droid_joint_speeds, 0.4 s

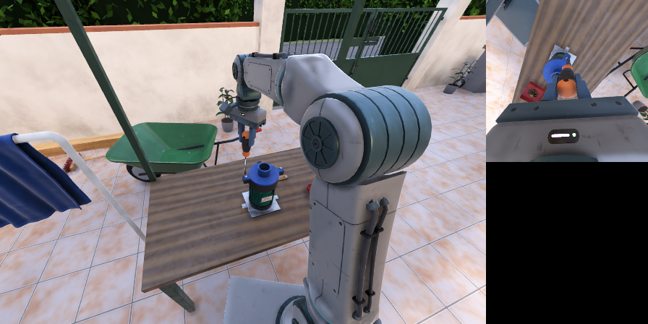R joints -23 16 3 84 0 81 57, 505 207 397, 0 1 -100, 53 85 1, 31. Torso joints 473. Base. Head 7 42. Camera 6 160 751, 73 9 -67, 12 -99 0

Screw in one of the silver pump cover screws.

[0.20, 0.02, 0.30, -0.01, -0.13, 0.01, -2.08, 1.00, 0.000, 0.000, 0.000, 0.000, 0.00, 0.00]
